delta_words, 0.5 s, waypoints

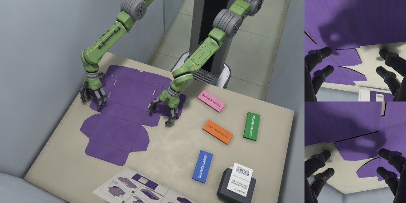R -383 1051 559, -15 86 -50, 87 -12 -47, 81, tips 18 -49 147, 18 48 147, -18 48 147, -18 -48 147. L -34 1049 473, -41 85 -33, 79 15 -60, 80, tips 18 48 146, 18 -48 147, -18 -48 147, -18 48 147. Base. Camera 1080, -6 88 46, 100 7 0

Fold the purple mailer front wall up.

R right 32 down 7 away 27 cw 1 close 2t501502500i500500500m500500500r500500500 L right 12 down 6 away 7 cw 1 close 1t501500501i500500500m500500500r500500500 B500500500
